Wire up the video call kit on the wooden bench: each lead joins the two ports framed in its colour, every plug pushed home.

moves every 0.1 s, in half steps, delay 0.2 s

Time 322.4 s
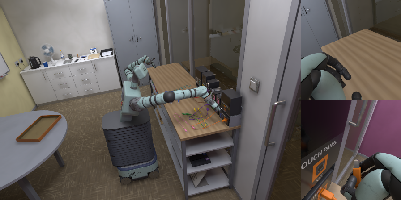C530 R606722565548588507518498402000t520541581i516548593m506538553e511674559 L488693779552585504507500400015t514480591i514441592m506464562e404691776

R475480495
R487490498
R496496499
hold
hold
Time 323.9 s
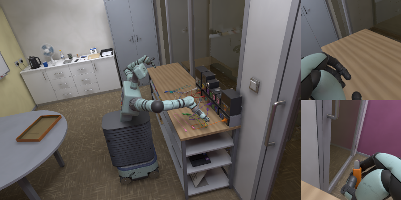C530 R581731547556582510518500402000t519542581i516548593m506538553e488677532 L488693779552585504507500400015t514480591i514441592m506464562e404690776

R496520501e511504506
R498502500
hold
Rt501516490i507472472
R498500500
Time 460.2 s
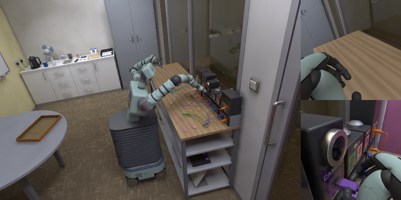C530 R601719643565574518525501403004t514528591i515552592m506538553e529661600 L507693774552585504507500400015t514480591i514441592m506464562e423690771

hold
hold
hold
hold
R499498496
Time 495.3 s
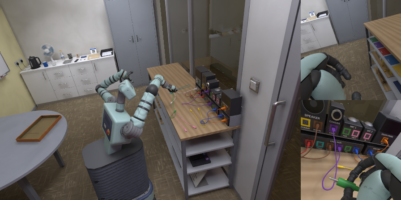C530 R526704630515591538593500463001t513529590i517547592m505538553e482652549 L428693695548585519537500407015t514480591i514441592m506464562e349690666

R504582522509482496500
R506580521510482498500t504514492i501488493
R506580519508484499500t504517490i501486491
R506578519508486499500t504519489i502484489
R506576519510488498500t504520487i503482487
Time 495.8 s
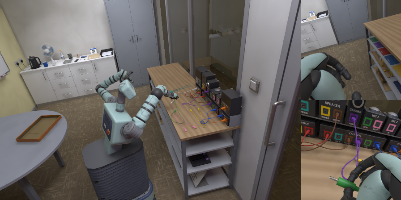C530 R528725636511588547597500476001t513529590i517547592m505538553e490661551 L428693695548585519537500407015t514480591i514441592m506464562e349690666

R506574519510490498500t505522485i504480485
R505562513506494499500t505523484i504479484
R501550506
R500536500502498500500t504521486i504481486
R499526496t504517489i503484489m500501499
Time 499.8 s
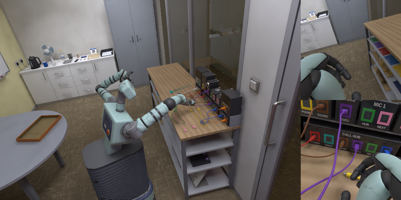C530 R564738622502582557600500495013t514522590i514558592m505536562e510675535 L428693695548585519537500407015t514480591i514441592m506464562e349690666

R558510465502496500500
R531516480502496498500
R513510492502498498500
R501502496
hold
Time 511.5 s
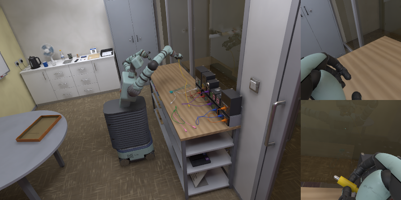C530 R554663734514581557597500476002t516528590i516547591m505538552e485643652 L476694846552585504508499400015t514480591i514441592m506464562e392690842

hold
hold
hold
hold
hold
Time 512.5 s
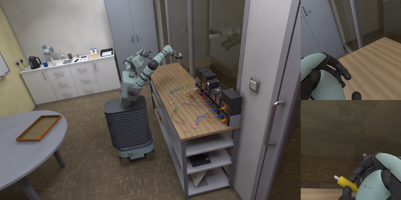C530 R555663737515581557597500475002t516528590i516547591m505538552e485643656 L477693849552585503507500400015t514480591i514441592m506464562e393690846

hold
hold
R499522486500512500500e509508494
R499550474500526500500e516516487
R502570465500538500500e516518489
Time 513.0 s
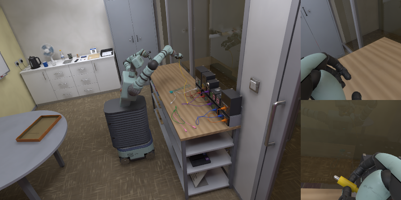C530 R555664736515581556596500474002t516528590i516547591m505538552e485643656 L477693849552585503507500400015t514480591i514441592m506464562e393690846

R503582463500544500500t500511495i502489493
R503586461500546500500t500513493i502487491
R501586461500546500500t501515492i503485490
R501588461498546500500t502517490i503483487
R504588458498546502500t503519489i503482486
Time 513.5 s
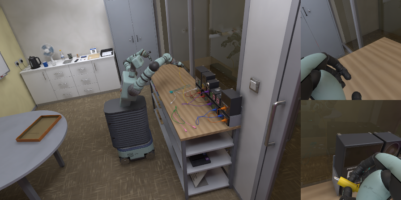C530 R557686727536581547580500439001t514529590i517547591m505538552e487645654 L477693849552585503507500400015t514480591i514441592m506464562e393690846

R507586460500544502500t504521487i505481484
R511586459500542500500
R519584460498538502500t504519489i504482486
R527580460497534505500t503515492i503485490m500500499
R535578459497528505500t502511495i502489493
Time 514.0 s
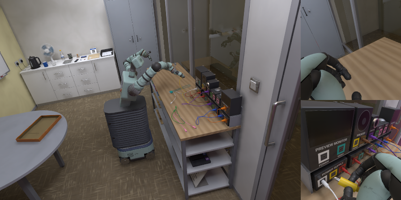C530 R559708717550581530551500414001t514529589i516546591m505538552e492650662 L477693849552585503507500400015t514480591i514441592m506464562e393690846

R541574460499522504500t502509496i502491494
R546570461499518506500t502510495i502489493
R549568460497516507500t502513493i502487491m500500501
R550566462497514507500t503515492i504485490
R549560468499512504500t503517490i504484488
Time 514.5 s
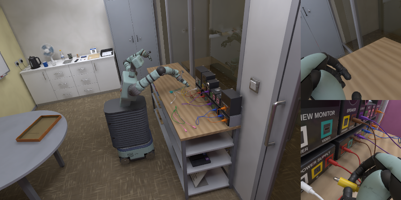C530 R572733705551585514526500404001t514528590i516547591m505538552e501663668 L477693849552585503507500400015t514480591i514441592m506464562e393690846

R547546479500508502500t503519489i504482487
R543532490500504502500t504521487i505481485
R532518496
R520506500
R508500500t503519488i504482486
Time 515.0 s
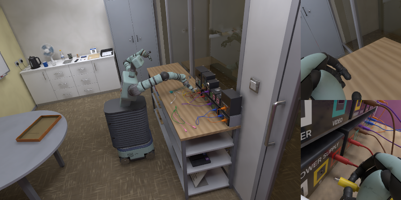C530 R584746699548587509518500402001t514529589i516546591m505538552e508679672 L477693849552585503507500400015t514480591i514441592m506464562e393690846

Rt503515492i504485490m500500499
Rt502511495i502489493
Rt502509496i502491495
hold
Rm500500501
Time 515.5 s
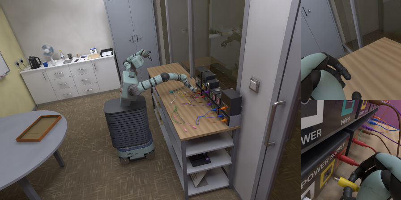C530 R587748699548587509518500402001t515528590i516546591m505538552e509682674 L477693849552585503507500400015t514480591i514441592m506464562e393690846

R500496498
hold
hold
hold
hold
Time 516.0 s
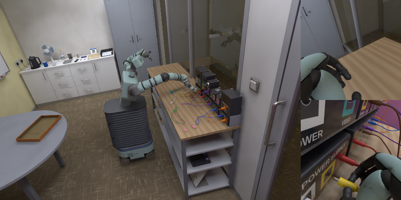C530 R587748699549587509518500402002t515528590i516547591m505538552e509682674 L477693849552585503507500400015t514480591i514441592m506464562e393690846

R504496497
R509496496
R510496498
R508496499
R506496499
R504496499
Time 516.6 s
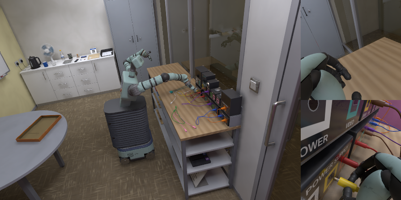C530 R589748699548587509518500402002t515528590i516547591m505538552e509684675 L477693849552585503507500400015t514480591i514441592m506464562e393690846

hold
Rt503512494i502488492
Rt503514493i503486491
Rt503516491i503485489
Rt504519488i504482486
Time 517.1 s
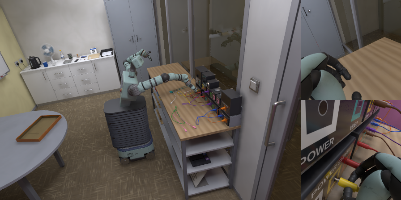C530 R590747699549587509518500402002t514528590i516547591m505538552e509685676 L477693849552585503507500400015t514480591i514441592m506464562e393690846

R500494500500500498500t505521487i505481485
R498492502
R500492502501500494500
R504494501502500491500t504521487
R507494503502500491500
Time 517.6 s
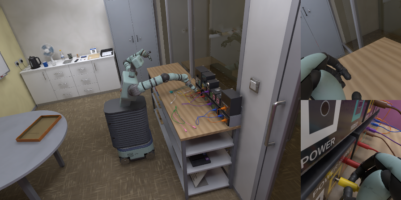C530 R590747700549587509518500402001t515529589i516546591m505538552e509685676 L477693849552585503507500400015t514480591i514441592m506464562e393690846

R511496504502500491500
R513496504501500494500
R513494506
R515496505
R513496506
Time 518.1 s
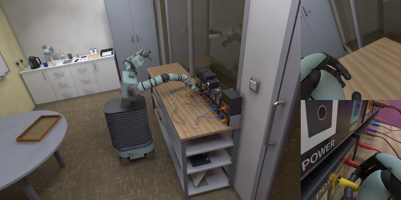C530 R592747700555583510517500402001t514529589i516547591m505538552e509686676 L477693849552585503507500400015t514480591i514441592m506464562e393690846

hold
hold
hold
R507496503t503510495i503488493 Lt500498499i500502499
R504496499t500500501i500499500 Lt500494498i501506498m500500498
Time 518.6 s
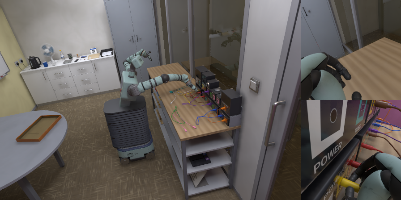C530 R593747701555583510517500401000t512530588i515548591m505538552e509688678 L477693849552585503507500400015t514480591i514441592m506464562e393690846

R500496498t500499500i500501500 Lt500497499i500503499m500499500
R495492497t501498500 Lt501493498i501506498m500500498
R485480495t501498499i500501499 Lt500502501i499498501m500500501
R474464493t500497500i500501499
R462452491t500493501i499508499m500499504
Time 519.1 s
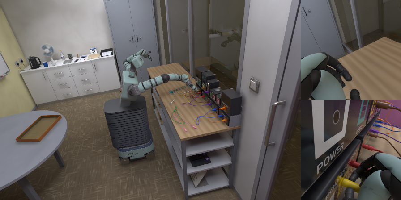C530 R594747701555583510518500402003t512528589i515550592m505538552e509686677 L478694850552585503507500400008t514475589i515446590m506463561e393690846

R453450489t501495502i499507500m500500505 Li500498501
R441448487m500500505
R430446483m500500505
R423444478500500500500m500499504
R421446470500498502500t501499500m500499504
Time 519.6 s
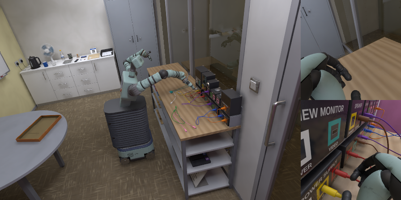C530 R583735699556582510518500402013t513522590i514557591m505538557e505671670 L477693849552585503507500400012t514478590i514443592m506464562e393690846

R425448457500494502500e467450433
R432450444498490502500e467464413
R438452432498488502500e467480398
R445456425501486504500e463496389 L501498496502502500500
R448458420499484504500e456508386 L518512486505514503500
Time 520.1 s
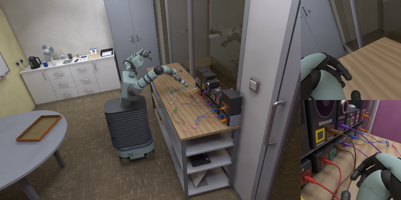C530 R562721690555582513523500403013t514521590i514557591m505537562e495655651 L477693849552585503507500400012t514478590i514443592m506464562e393690846

R450460420498484502500e450522385 L538530475507528507500e511494502
R452462419498484502500e445538384 L555544467509540506500
R452460418498484502500e440550389 L564552461511548506500
R452458418498484502500e434556399 L569556458509548504500
R452460418498482502500e430566409 L569558458504546501500
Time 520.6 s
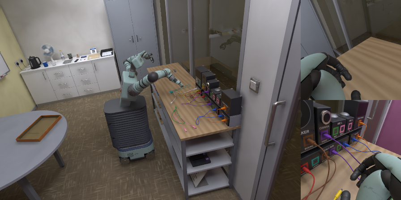C530 R550711671551583520536500407013t514521590i514557591m505537562e482658619 L483699846549587499492504400012t514478590i514443592m506464562e395690847

R452462418498482502500e426570422 L567558459500544500500
R452460418498484502500e425568435 L567558459496542499500
R452460418498484502500 L569560458491540498500
R453462421498484502500 L570560460489538496500
R462468438498488502500 L570558460489536496500
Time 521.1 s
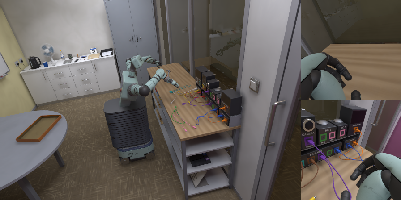C530 R535700647545584529553500415013t514521590i514557591m505537562e461676594 L505717833542589482448507415012t514478590i514443592m506464562e404687848

R474478458498492500500 L570558460489534494500
R488488480498496500500 L570560462489532494500
R495494495 L566558463487530494500
L553546470489524496500
L537528479493516497500
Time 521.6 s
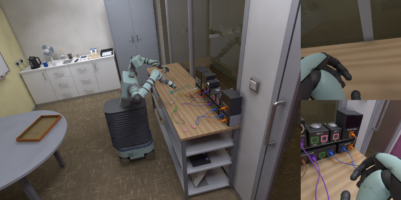C530 R526693633541585532562500421013t514521590i514557591m505537562e447687588 L524734821535585460423502437012t514478590i514443592m506464562e422680848

L516512489497508496500
hold
hold
L498496500
hold
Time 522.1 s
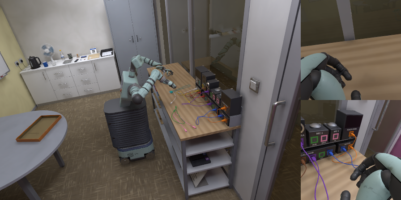C530 R526693633541585532561500421013t514521590i514557591m505537562e447687588 L533742816530582451415500448012t514478590i514443592m506464562e433680846

hold
hold
R498498500
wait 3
B500498499
B500491496
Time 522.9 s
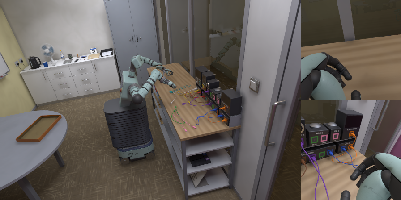C530 R527693633541585532561500421013t514521590i514557591m505537562e447687588 L533742816531582451415500447012t514478590i514443592m506464562e433680846

B501482493
B501473489
B501464485
B500456482
B500449480
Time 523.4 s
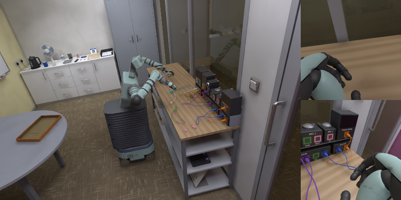C530 R526693624542585531560499420013t514521590i514557591m505537562e446687580 L537742807530581450414500449012t514478590i514443592m506464562e437680838

L497494496500500500500 B501444477
L498496498 B501439475
B501435474
B500433473
B500432472
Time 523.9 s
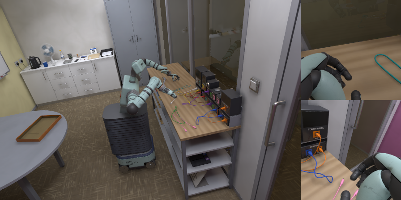C530 R523693585544585527553500415013t514521590i514557591m505537562e439687547 L548742766525581448410500457012t514478590i514443592m506464562e452680805

B500434473
B501436474
B501439475
B501444477
B500449479
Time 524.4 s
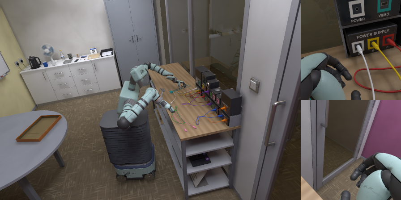C530 R514693534547585523544500410013t514521590i514557591m505537562e427687507 L558742712520582446406500466012t514478590i514443592m506464562e467680762

B500456482
B501464485
B501473489
B500482493
B500492497
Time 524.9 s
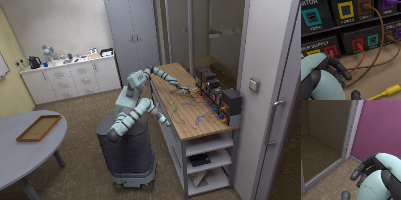C530 R505693499549585520537500407013t514521590i514557591m505537562e416687479 L562741673516582444404500473012t514478590i514443592m506464562e475680730

hold
hold
hold
hold
hold
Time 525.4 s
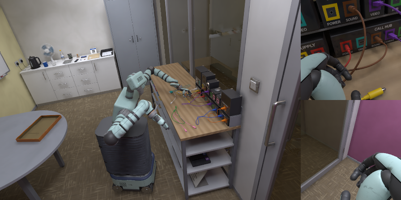C530 R503693494549585518536500407013t514521590i514557591m505537562e414687474 L563742667515581444403500475012t514478590i514443592m506464562e476680725

hold
hold
L500508492
L504518479500502500500
L507524470500504500500
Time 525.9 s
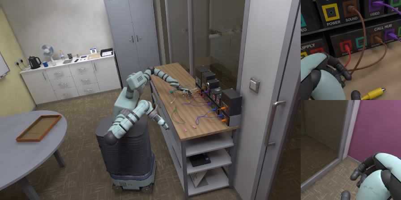C530 R503693494549585519536500407013t514521590i514557591m505537562e414687474 L563742667515582444403500475012t514478590i514443592m506464562e476680725

L506528468
L503528473500502500500
L501526482
L500522492
L500516498
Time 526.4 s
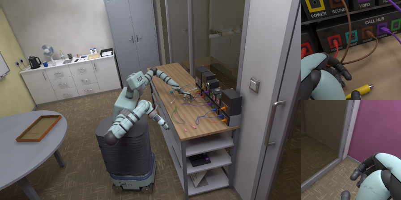C530 R503693494549585519536500407013t514521590i514557591m505537562e414687474 L565749660513582444403500477012t514478590i514443592m506464562e483683721

L498510500
L498504500
hold
hold
Lm499500500
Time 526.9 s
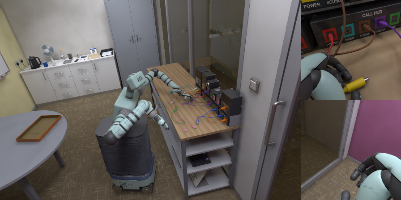C530 R503693494549585519536500407013t514521590i514557591m505537562e414687474 L565754659513582444403500477012t514478590i515443592m506464562e485685720

Lt500495500i500505500
L498500498
L496500499t501496500i501505500
L496500501498500498500i501505500
Li500505500
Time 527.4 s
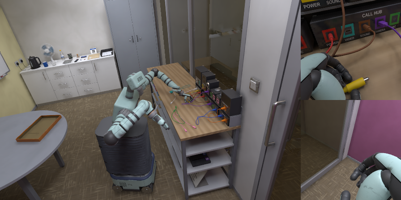C530 R503693494549585519536500407013t514521590i514557591m505537562e414687474 L565754658513582444403500477008t514475590i515446592m505464562e485685720

Lt500499500i500505500
L498498500t499498500i500505500
Lt500497499i501504498
Lt501488494i502512492m501500498
Lt502481488i504518486m501500497
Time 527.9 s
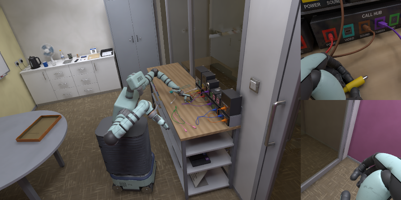C530 R503693494549585519536500407013t514521590i514557591m505537562e414687474 L565754658514581443403500477003t515473590i515451592m505464562e485686721

L498498500
Lt503484491i501515490m500500497
Lt502489495i501512494
L498492502t502491497i501509496m500500497
L498482502502500502500t502491496i502510495
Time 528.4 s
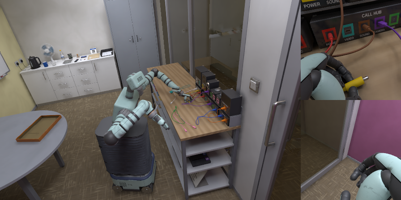C530 R503693494549585519536500407013t514521590i514557591m505537562e414687474 L564754658514581443403500477000t514471589i516453590m506464559e485686721

L497470505m500500497
L494458511
L493452516t501489495i502512493m500500498
L495450515
L496464511e490482500
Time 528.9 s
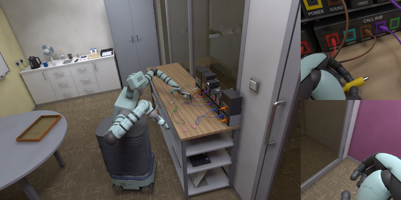C530 R503693494549585519536500407013t514521590i514557591m505537562e414687474 L564749660513582444403500477001t515471589i515453592m506464555e482683721

L497484505m500499499
hold
hold
L498496500501488506500
L500494502502472512500
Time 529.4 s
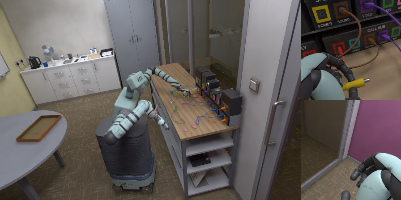C530 R503693494549585519536500407013t514521590i514557591m505537562e414687474 L564742662513582444403500477001t513471590i518453592m506463553e479679722

L509484504505460513500
L518474507505452515500
L526464509507450513500t503487494i500513492
L533460512508450511500t504484492i501515490
L533458512507448507500t504482490i502517488e541466446
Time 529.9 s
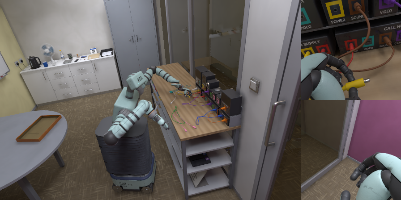C530 R503693494549585518536500407013t514521590i514557591m505537562e414687474 L566739663519585450414491451001t513471590i518453592m506463553e482677719

L533458512507446505500t504480488i503519486
L530460511508446500500t505478486i505521484
L529464511507446497500t505477485i505521483
L527466511507446493500
L526466509506446491500
